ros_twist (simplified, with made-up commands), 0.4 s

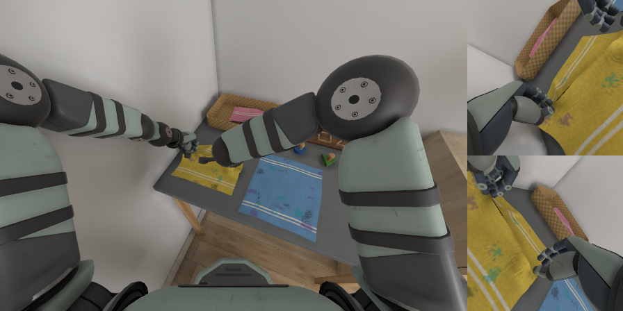R 490 3 59, 1 2 -100, 98 -18 1, 10, tips 12 29 105, 18 53 106, 3 52 106, -11 53 104. L 551 164 50, 1 2 -100, -92 40 0, 0, tips 14 -37 102, 18 -50 105, 4 -49 104, -10 -45 102. Base. Head 0 52. Camera 130 1 556, 62 0 -79, 0 -100 0

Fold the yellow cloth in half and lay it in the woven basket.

right_twist: {linear: {x: 0.007, y: 0.012, z: -0.014}, angular: {x: 0.00, y: 0.00, z: 0.02}}
right_gripper: {position: 0.052}
right_thumb: {thumb_x: 0.000, thumb_y: -0.019, thumb_z: 0.000}
right_index: {index_x: -0.001, index_y: 0.016, index_z: -0.001}
right_middle: {middle_x: 0.000, middle_y: 0.019, middle_z: -0.002}
right_ring: {ring_x: 0.002, ring_y: 0.013, ring_z: -0.002}
left_twist: {linear: {x: 0.005, y: 0.003, z: -0.059}, angular: {x: 0.00, y: 0.00, z: 0.00}}
left_gripper: {position: 0.000}
left_thumb: {thumb_x: 0.000, thumb_y: 0.000, thumb_z: 0.000}
left_index: {index_x: 0.000, index_y: 0.000, index_z: 0.000}
left_middle: {middle_x: 0.000, middle_y: 0.000, middle_z: 0.000}
left_ring: {ring_x: 0.000, ring_y: 0.000, ring_z: 0.000}
cmd_vel: {linear: {x: 0.000, y: 0.000}, angular: {z: 0.000}}
head: {pan: 0.00, tilt: 0.00}
